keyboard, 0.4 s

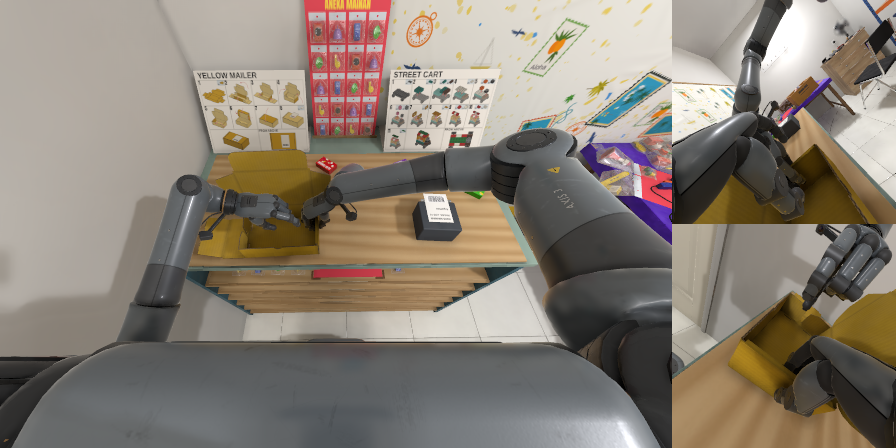R -61 628 385, 2 100 0, -100 2 -5, 3, tips 16 37 122, 24 57 124, 6 58 123, -14 58 120. L -145 536 336, 47 88 10, -88 47 2, 46, tips 17 -4 120, 28 -89 122, 6 -44 75, -13 -40 67. Base. Head 0 58. Camera 675, 0 85 53, 100 0 0

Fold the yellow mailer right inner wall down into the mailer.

R> d52 f1 w2 q1 x3 L> a92 f9 w22 k4 q8 j3 z24 thumb 0 13 -1 index 1 -13 -2
